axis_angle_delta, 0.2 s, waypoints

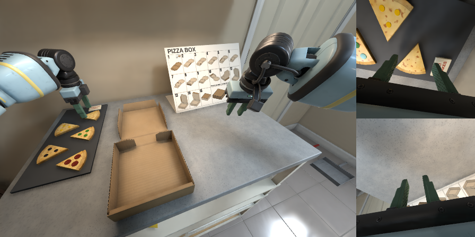R 593 -183 104, 31 1 -95, -1 100 1, 30. L 654 440 47, 0 1 -100, 94 35 1, 73. Base. Head 3 39. Camera 224 4 363, 78 4 -63, 5 -100 0

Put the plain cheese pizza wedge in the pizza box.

right position: 0.0 0.0 0.0
left position: -0.2 -0.5 -2.0; rotation: -0.29 -0.23 -0.93 0.4
head: -0.1 -0.1
